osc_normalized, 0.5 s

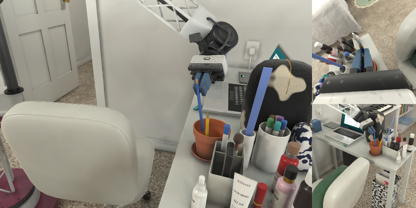R 814 660 210, 50 -71 -50, -86 -49 -17, 7. Camera 1277 254 468, -77 44 -45, 49 87 1

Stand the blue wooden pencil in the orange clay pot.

[-0.006, 0.002, -0.383, 0.000, 0.000, 0.000, 1.00]
